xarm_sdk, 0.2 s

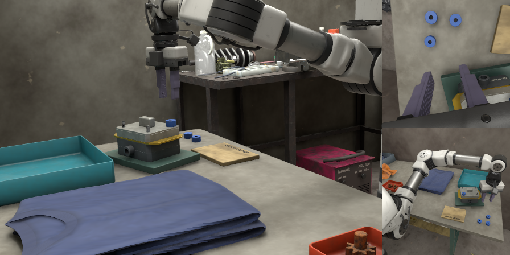R 682 -219 136, 0 0 -100, -66 75 0, 36. Base. Camera 696 1056 328, -5 -97 -22, -100 6 -6
arm.set_servo_cartesian([682.4, -218.8, 135.9, -179.8, 0.1, -138.4])
arm.set_gripper_position(282)
base.move(0.0, 0.0, 0.0)

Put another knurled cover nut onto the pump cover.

arm.set_servo_cartesian([682.1, -249.6, 112.9, -179.4, -0.1, -116.4])
base.move(-0.1, 0.1, 0.0)
